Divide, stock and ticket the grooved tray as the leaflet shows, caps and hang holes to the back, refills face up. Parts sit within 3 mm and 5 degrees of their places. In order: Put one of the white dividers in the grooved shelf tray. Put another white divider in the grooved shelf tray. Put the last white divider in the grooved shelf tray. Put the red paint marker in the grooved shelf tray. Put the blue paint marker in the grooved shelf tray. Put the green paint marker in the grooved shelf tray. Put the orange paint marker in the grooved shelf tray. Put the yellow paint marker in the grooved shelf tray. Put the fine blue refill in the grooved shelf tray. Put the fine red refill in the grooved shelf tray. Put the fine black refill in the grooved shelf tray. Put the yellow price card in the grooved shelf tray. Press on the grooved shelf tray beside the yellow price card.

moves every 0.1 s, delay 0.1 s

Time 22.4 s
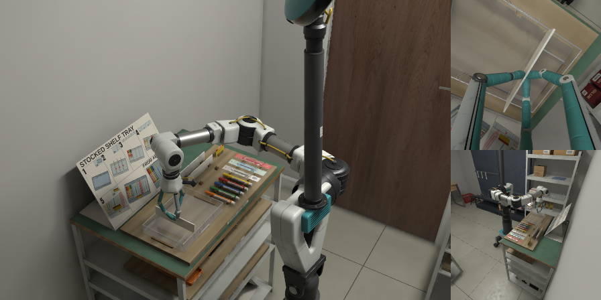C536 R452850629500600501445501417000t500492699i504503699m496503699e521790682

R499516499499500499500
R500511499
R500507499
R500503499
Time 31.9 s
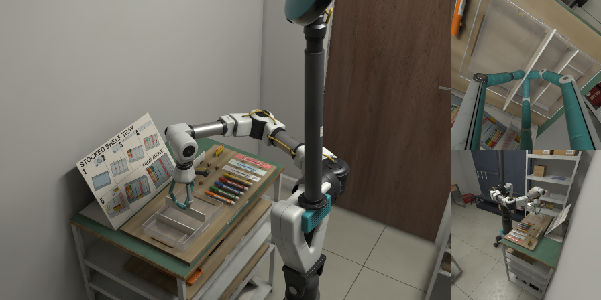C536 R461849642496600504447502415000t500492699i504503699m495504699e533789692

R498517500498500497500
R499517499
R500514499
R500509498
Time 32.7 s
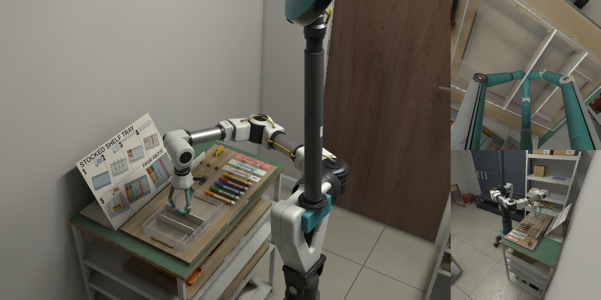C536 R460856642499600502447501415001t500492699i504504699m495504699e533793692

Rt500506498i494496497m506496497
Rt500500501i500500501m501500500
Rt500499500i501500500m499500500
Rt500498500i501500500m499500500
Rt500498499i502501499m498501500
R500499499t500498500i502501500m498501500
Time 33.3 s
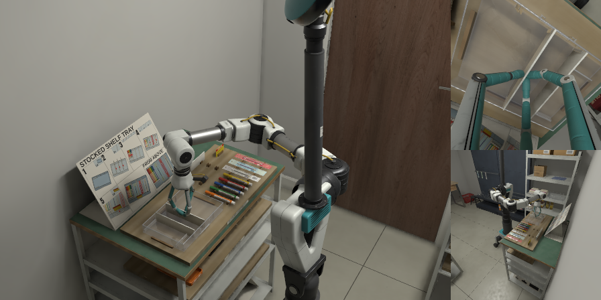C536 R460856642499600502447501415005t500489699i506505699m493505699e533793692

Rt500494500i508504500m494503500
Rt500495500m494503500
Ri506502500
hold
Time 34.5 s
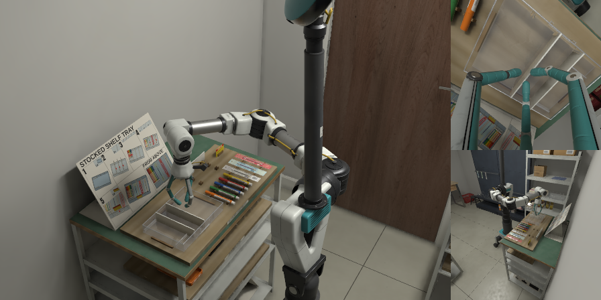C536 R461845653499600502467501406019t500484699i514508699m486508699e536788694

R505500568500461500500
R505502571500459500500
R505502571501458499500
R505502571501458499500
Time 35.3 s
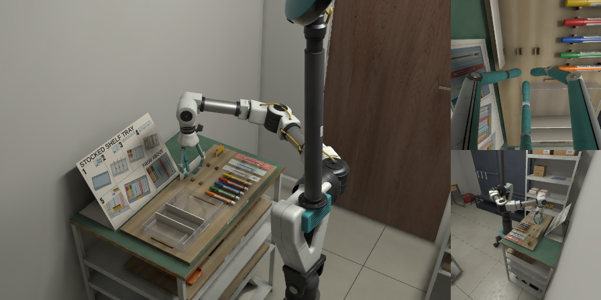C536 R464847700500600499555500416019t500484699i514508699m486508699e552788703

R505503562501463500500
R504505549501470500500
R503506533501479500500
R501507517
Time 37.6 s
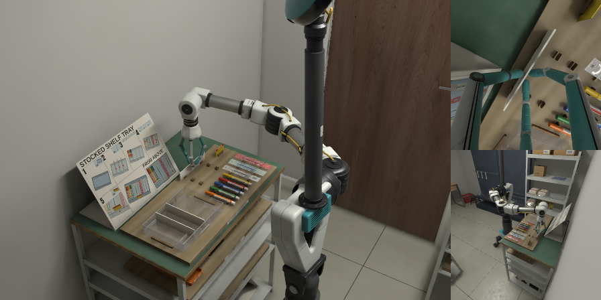C536 R465857721500600500584500446011t500489699i510506699m490506699e552791703

Rt500504500i496498500m503498500
Rt500504500i496498500m503498500
Rt500499500i496497500m504498500
Rt500499500i496497500m499500500
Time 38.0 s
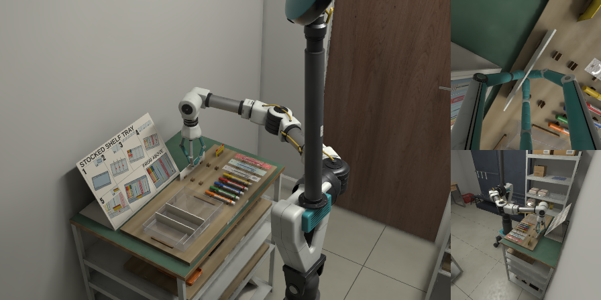C536 R465857721500600500584500446004t500491700i506505700m493505699e552791703

Rt500502500i499499500m500499500
Rt500507498i495496497m505497498
Rt500511496i490493494m511493495
R500497499t500512495i487491493m514492494
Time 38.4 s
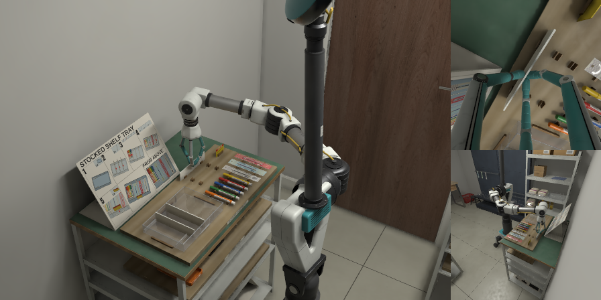C536 R465857721500600500584500446001t500492699i504504699m494504699e552791703

R501491499m512492495
R501483498
R501475497500501501500i489492495
R501471493500504501500
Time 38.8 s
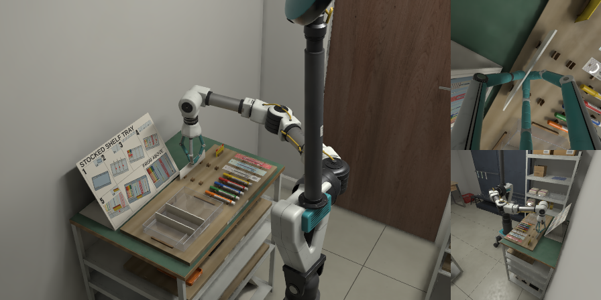C536 R465852721500600500584500446000t500493699i504504699m495504699e552789703

R501474482500512500500
R502480468500521500500
R502487454500530500500
R503491445500536501500
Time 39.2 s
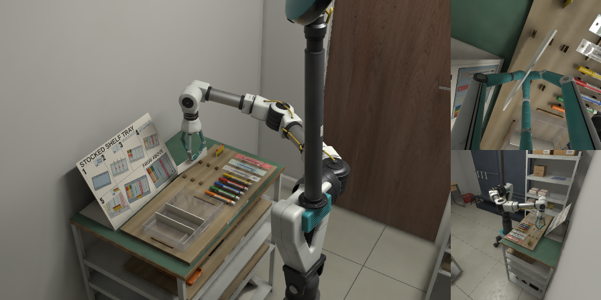C536 R465845713499600500571501430000t500493699i504504699m495504699e554787703

R503494441500539501500
R504495440499540501500
R504496440499540501500e500500500
R504496440499541501500
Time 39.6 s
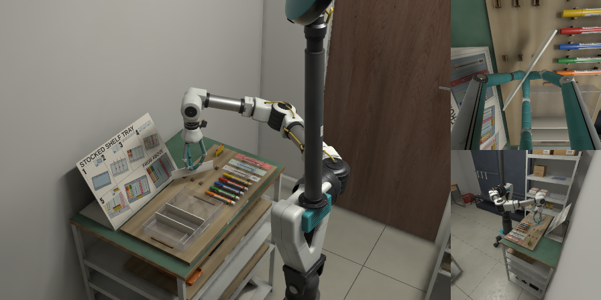C536 R467844693498600501531502405000t500493699i504504699m495504699e555787704

R504495440499541501500
R503495439499541501500
R503495439499540501500
R503496441499540501500
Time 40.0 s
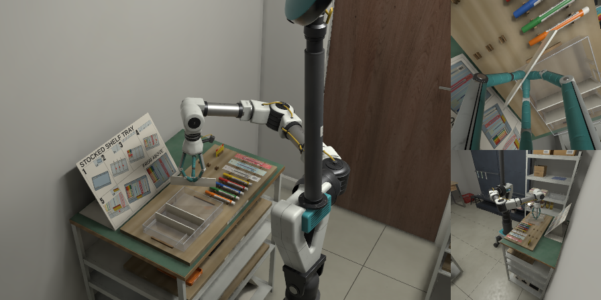C536 R468842672497600502483502401000t500493699i504504699m495504699e551786702

R503499447499536501500
R503502457499530501500
R502505472499519501500i489491495
R502507485
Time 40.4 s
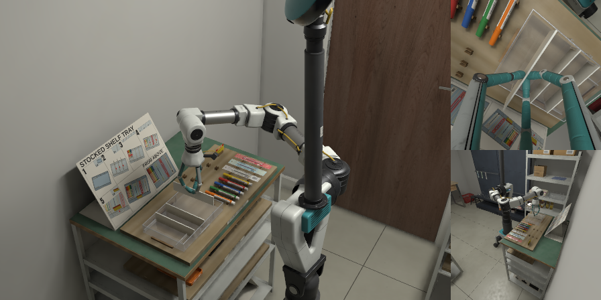C536 R469843657496600503449501414000t500493699i504504699m495504699e546787700

R501505494
R500502497499501500500
hold
R500499499
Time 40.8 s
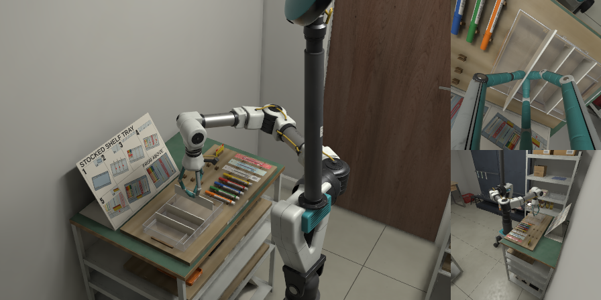C536 R469844655496600502446500416000t500493699i504504699m495504699e546788700

hold
hold
hold
R500499499501499500500
R500501499502498500500
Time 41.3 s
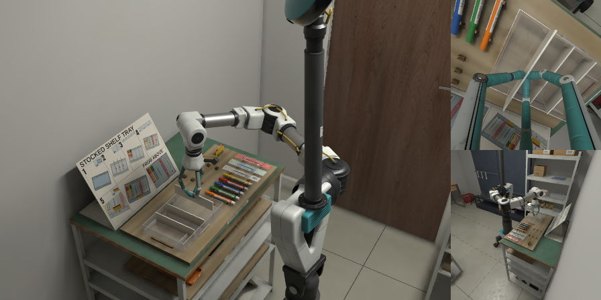C536 R469844656496600502446500416000t500493699i504504699m495504699e546788700

R500504499
R501507498
R502507498
R502505498i490490494m511491494
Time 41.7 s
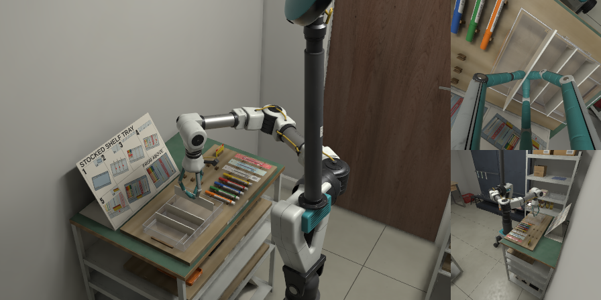C536 R469847656496600504448501415000t500493699i504504699m495504699e546788700

R501506498500500499500
R499509499499500497500
R498514500498500497500
R498517500498500497500
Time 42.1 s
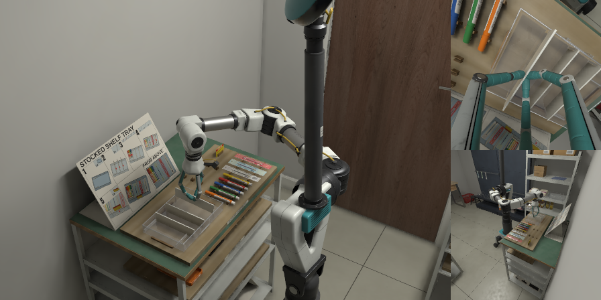C536 R469851656499600502448501415000t500492699i504503699m495503698e545790699

R499516499
R499514499
R500509499
R500506499
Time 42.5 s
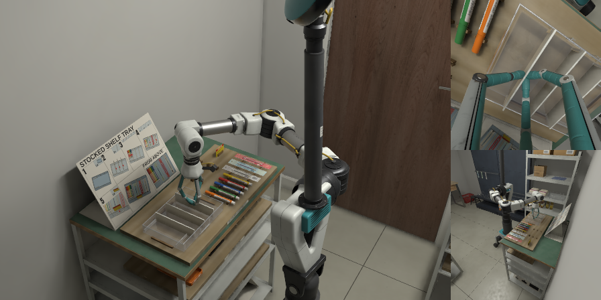C536 R469855656500600501448501415000t500492699i504503698m495503698e545793699

hold
hold
Rt501511496i490491495m511492495
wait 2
Rt500506498i495496498m505496498
Rt500499500i499500500m500499500
Ri501500500m499500500
Rt500499500i502500500m499500500
Rt500498500i502501500m498501500
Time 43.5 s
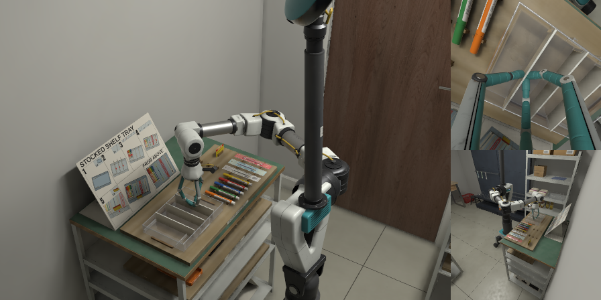C536 R469856656500600501448501415005t500490699i506505699m493505699e545793699

Rt500497500i503501500m498501500
Rt500493500i509504500m492504500
hold
hold
hold
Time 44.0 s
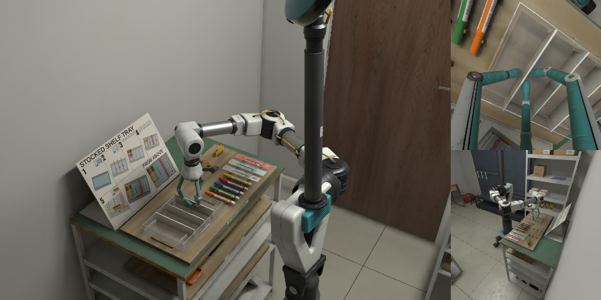C536 R469856656500600501448501415020t500483699i514508699m486508699e545793699

R500494499
R501487499
R502477502500497500500
R505470507500492500500
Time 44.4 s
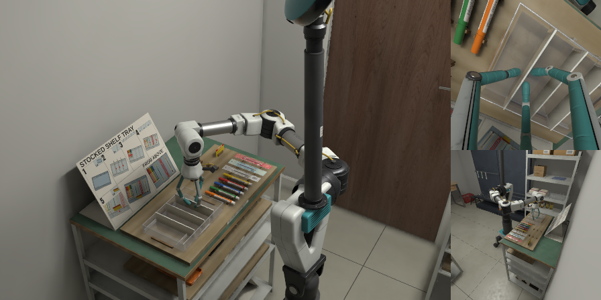C536 R469853656499600501448501414022t500483699i515509699m485509699e545792699

R511470516500483499500
R517476527500472499500
R521488535500464499500
R524498540500460500500
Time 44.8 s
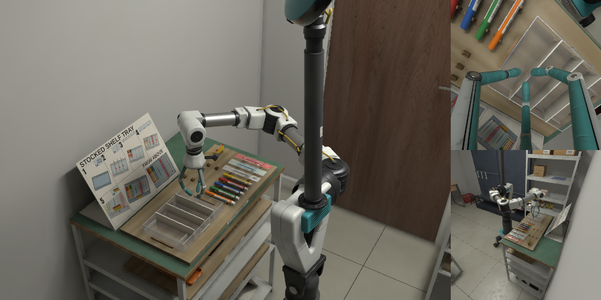C536 R473845663500600501469501405022t500483699i515509699m485509699e552788703

R524506541500459500500
R524509542500459499500
R524510541501458499500
R524510541501458499500
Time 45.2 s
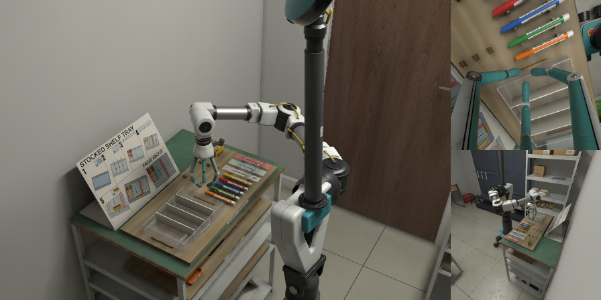C536 R481847678500600500517500401022t500483699i515509699m485509699e565790707

R524510541501458500500
R524510542500458500500
R523511540500460499500
R522512537500463499500e530502504
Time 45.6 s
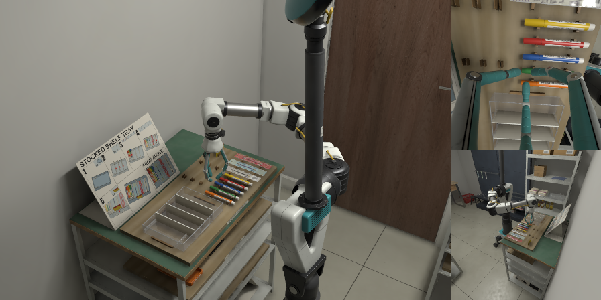C536 R489851693499600500563501422022t500483699i515509699m485509699e577792710

R517512528501471500500
R511511516501482500500
R504508506
hold
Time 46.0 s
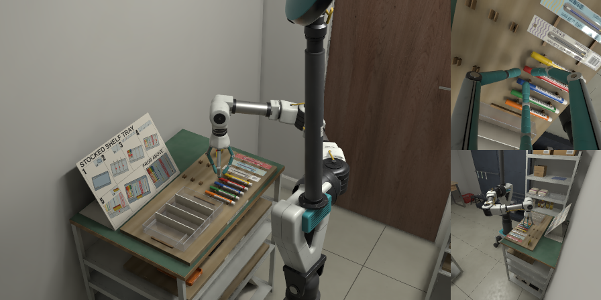C536 R495855702500600500584500445022t500483699i515509699m485509699e583793710

R500501499
R500499498500500500500
hold
hold
R500505498
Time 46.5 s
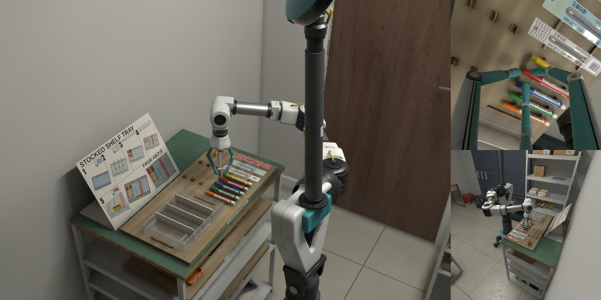C536 R495856702500600500584500446022t500483699i515509699m485509699e583793710

R501511498
R501515499
R501514499
R500509499
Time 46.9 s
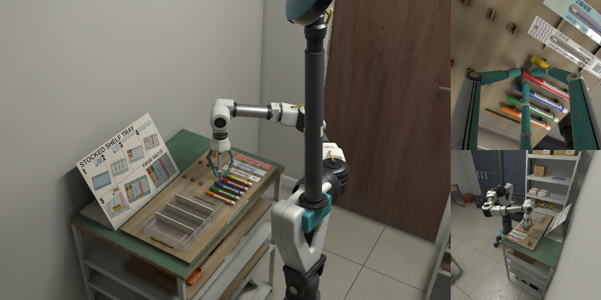C536 R495861702500600500584500446022t500483699i515509699m485509699e583795710

hold
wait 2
Rt500502500i499499500m501499500
Rt500505500i497498500m503498500
hold
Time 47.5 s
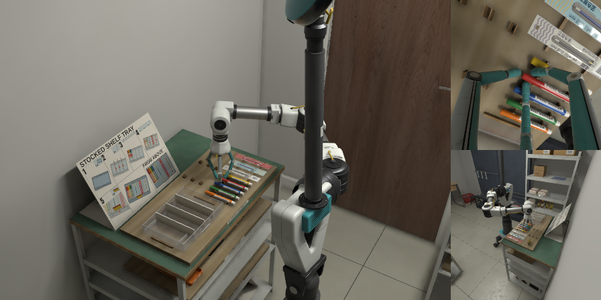C536 R495862702500600500584500446020t500484699i514508699m486508699e583796710

Rt500505500i497498500m503498500
Rt500505500i497498500m503498500
Rt500501500i499499500m501500500
Rt500503498i494496498m506497498
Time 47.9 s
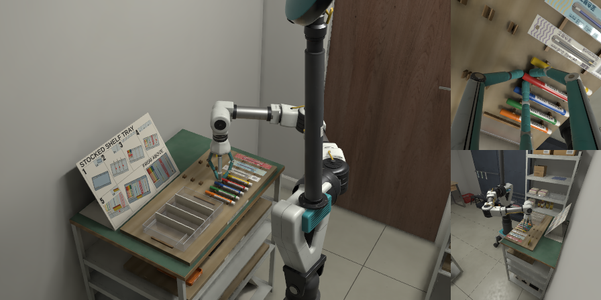C536 R495862702500600500584500446013t500490700i512507700m488507699e583796710

Rt500505497i491495496m509496496
R500498498t500506498i490495497m510495497
R500492498i491496497m509496497
R499483496
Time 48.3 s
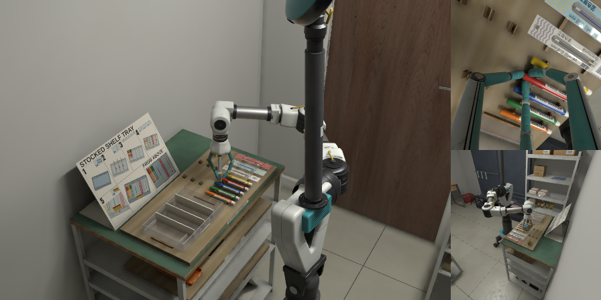C536 R495862702500600500584500446011t500490699i511506699m489506699e583795710

R494472491
R488466484501500501500i490497497
R475468469502500503500
R464473456502500504500
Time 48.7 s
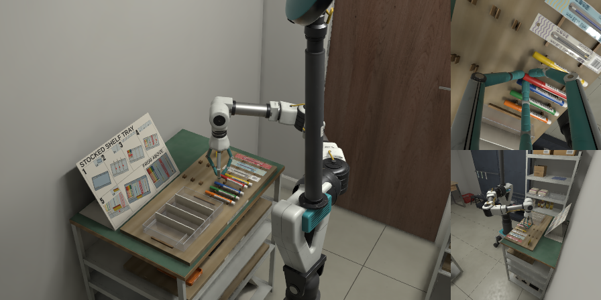C536 R492853699499600501584501446010t500491699i511506699m489506699e579792710

R455480444503499504500
R451484441503500504500
R450485439503500505500
R451486439503500506500e447490481
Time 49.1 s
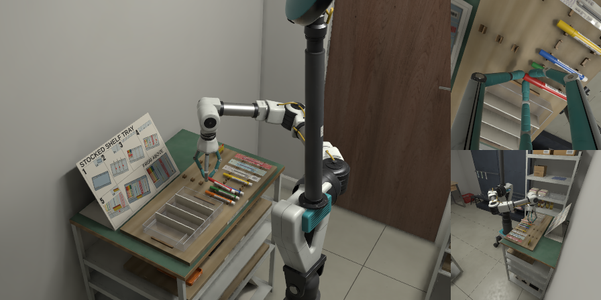C536 R476846681494600504584507447010t500491699i511507699m489506699e560789706

R451486439503500506500t500504499m510497497
R451486439503500506500
R451487439503500506500
R451487440504500506500
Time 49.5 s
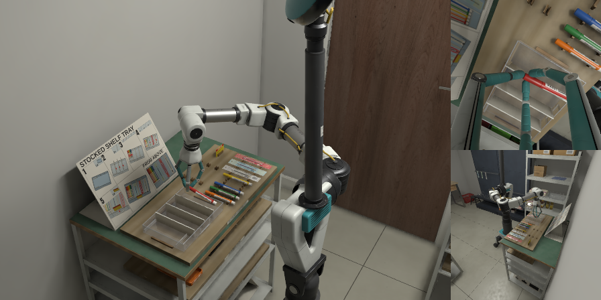C536 R459842661488599508583515447011t500491699i511507699m489507699e541785697

R451487439504500506500
R451487439504500506500
R452488440503500506500
R455490445503500505500
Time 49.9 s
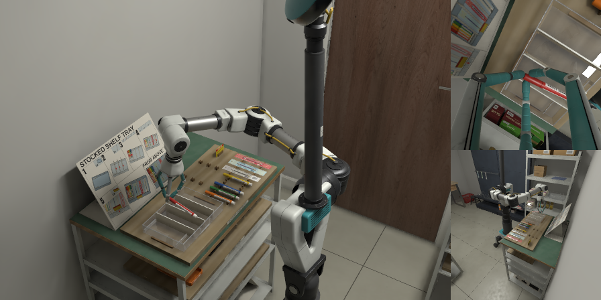C536 R441838640482598512582522448011t500491699i511507699m489507699e522780682

R466500457502500504500t500503499i489497496
R479510472501500503500
R490514487
R497511495
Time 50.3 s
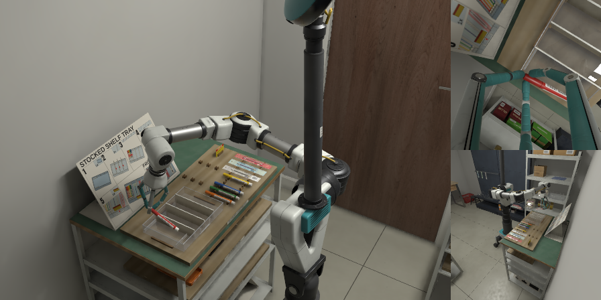C536 R430838627478596515581527448011t500491699i511507699m489507699e514780672

hold
R500502498
hold
hold
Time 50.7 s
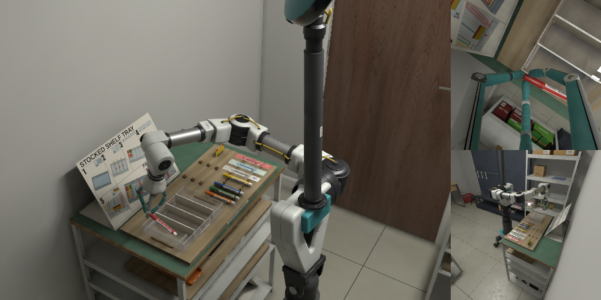C536 R429841626477596514581527448011t500491699i511507699m489507699e514781672

hold
R500506499
R499513499500499499500
R498519499
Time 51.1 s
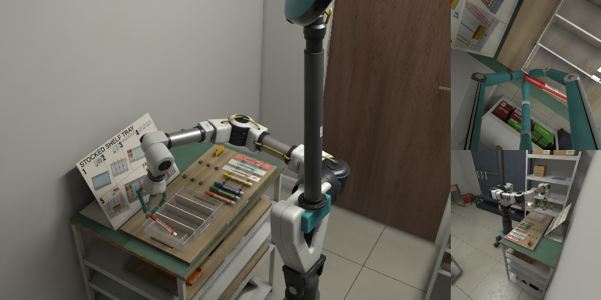C536 R429844626478596514582527449011t500491699i511507699m489507699e514782672

R497520498500499499500t500502500m510498497
R498519497
R498516497
R499513498
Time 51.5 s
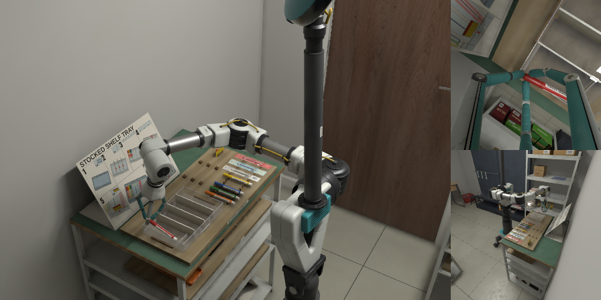C536 R428850626478597514582526449011t500491699i511507699m489507699e513786671

R500510498
R500506498
hold
R500500499
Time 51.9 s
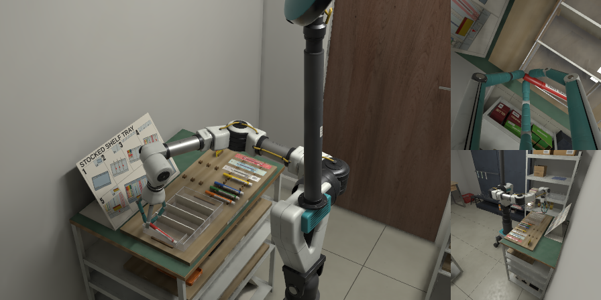C536 R428853626478597514582526449011t500491699i511507699m489507699e513787671

hold
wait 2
Rt500502499i492498497m508498497
Rt500501500i497499499m503499499
Rt500499500i501500500m499500500
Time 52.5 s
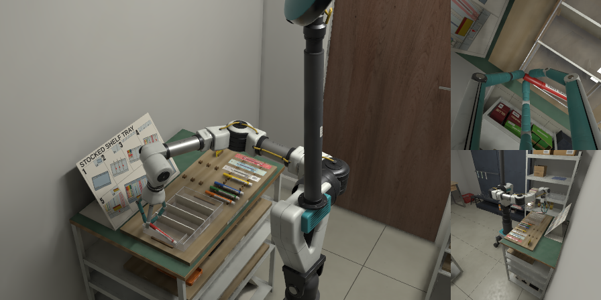C536 R428853626478597514582526449011t500491699i511507699m488507699e513788672

Rt500498500i501501500m499501500
Rt500498500i501501500m499501500
Rt500497500i502501500m498501500
Rt500496500i503502500m497502500
Rt500495500i502501500m498501500
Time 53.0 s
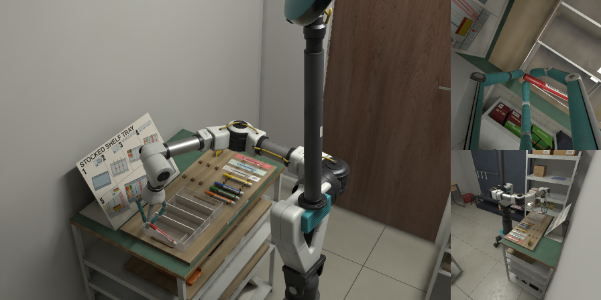C536 R428853626478597514582526449019t500486699i514509699m485509699e513788672

Rm499500500
Rm501500500
hold
hold
R502493500
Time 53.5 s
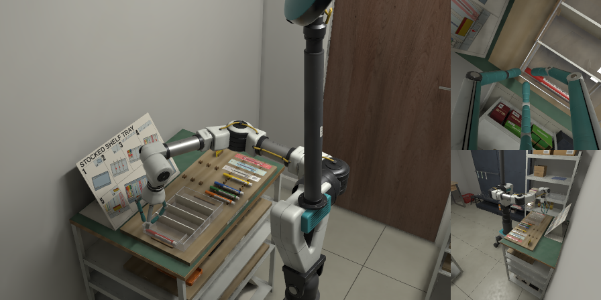C536 R428853626478597514582526449022t500483699i515509699m485509699e513788672

R505488503500500499500
R514487515499500498500
R526491528498500497500
R538496542498500496500
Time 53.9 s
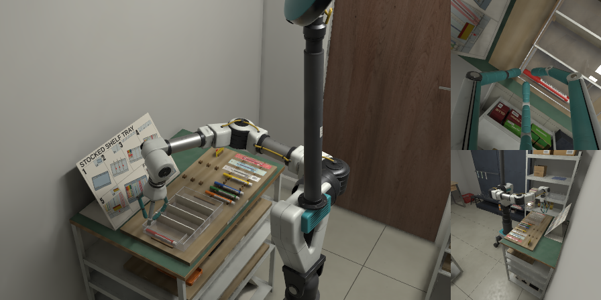C536 R432849630480597513582524449022t500483699i515509699m485509699e516786676

R546499551497500495500
R549500555497500495500
R550500556497500494500
R550499556497501494500
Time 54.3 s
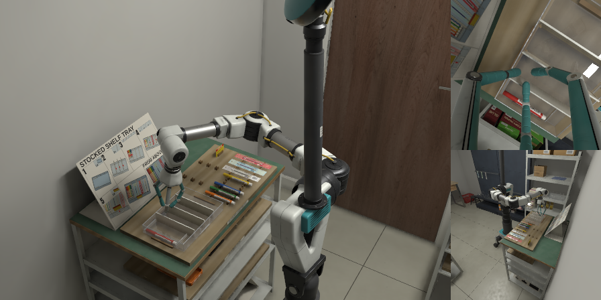C536 R451849651486599509584517448022t500483699i515509699m485509699e533788692

R550499556497501494500
R550500556497501494500
R551500556497500494500
R551500556497500494500
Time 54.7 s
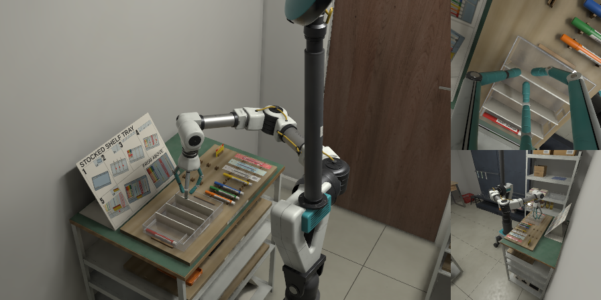C536 R466850669491599506584511447022t500483699i515509699m485509699e552790703

R550500555497500494500
R549500555497500495500
R546502551497501495500
R536509540498501496500
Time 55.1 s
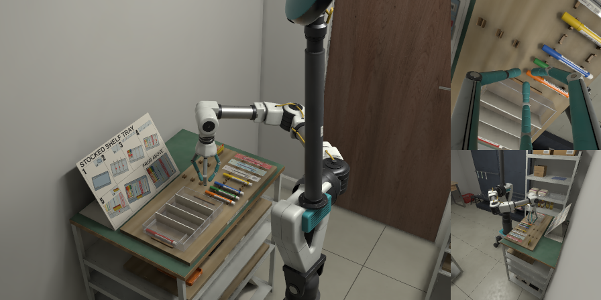C536 R484850688497600502584504447022t500483699i515509699m485509699e571791709

R524516525499500497500
R511517512
R504512504500500499500
R501506500
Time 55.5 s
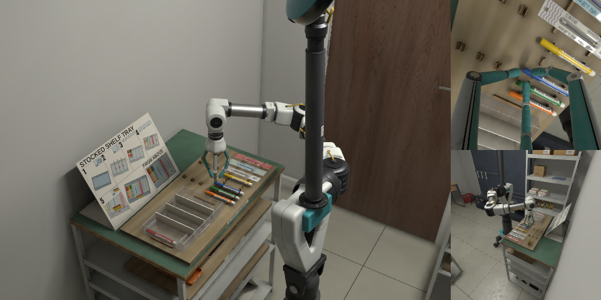C536 R490856695499600500584501446022t500483699i515509699m485509699e577793710

R500502498
hold
hold
hold
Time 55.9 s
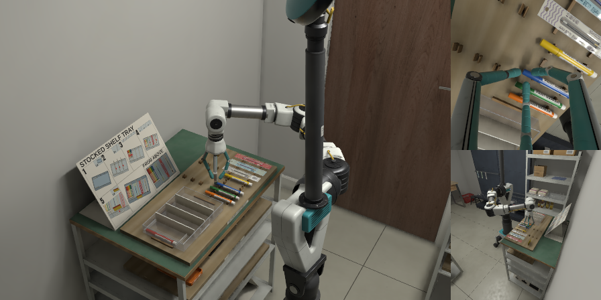C536 R490856695500600500584500446022t500483699i515509699m485509699e577794710

R500505498
R500511498e501502500
R500514498
R500513499
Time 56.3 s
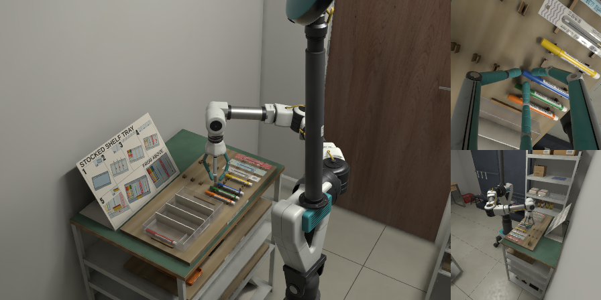C536 R490860695500600500584500446022t500483699i515509699m485509699e577794710

hold
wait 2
R500499498
hold
Rt500502500i498498500m502498500
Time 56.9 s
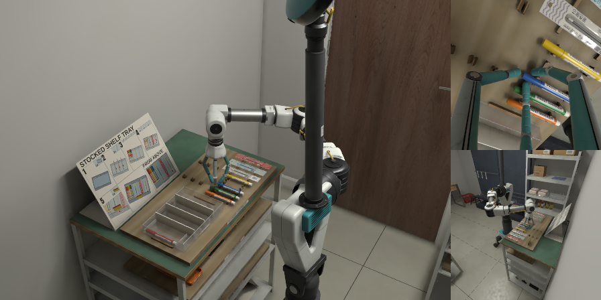C536 R490862695500600500584501446022t500483699i515509699m485509699e578795710

Rt500504500i496497500m504497500
Rt500504500i496497500
Rt500504500i496497500m504498500
Rt500504500i499500500m500501500
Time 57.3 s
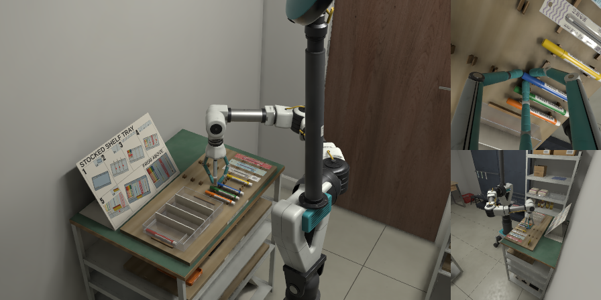C536 R490862695500600500584501446014t500487700i512506700m488507700e578795710

Rt500501500i497499499m503499499
Rt500505498i491496497m508495497
Rt500505498i489494496m511493496
R500497499t500505498i490495496m510494496
R500491498m509495496
